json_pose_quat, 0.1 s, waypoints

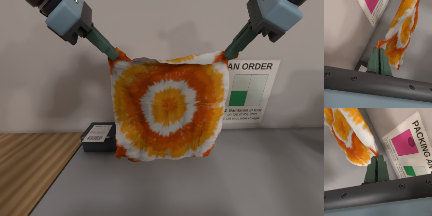R 613 -161 374, 56 33 -76, 83 -22 51, 2. L 616 118 371, 49 -51 -71, -87 -29 -40, 2. Base. Head 0 24. Camera 251 0 392, 91 0 -41, 0 -100 0
{"right": {"position": [0.613, -0.161, 0.374], "rotation": [0.064, 0.704, 0.621, 0.340], "gripper": 0.002}, "left": {"position": [0.616, 0.118, 0.371], "rotation": [0.040, 0.705, -0.596, 0.381], "gripper": 0.002}, "base": [0.000, 0.000, 0.000], "head": [0.000, 0.421]}

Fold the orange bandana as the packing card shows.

{"right": {"position": [0.667, -0.161, 0.358], "rotation": [0.064, 0.703, 0.620, 0.341], "gripper": 0.004}, "left": {"position": [0.670, 0.126, 0.365], "rotation": [0.052, 0.705, -0.598, 0.378], "gripper": 0.001}, "head": [0.000, 0.432]}
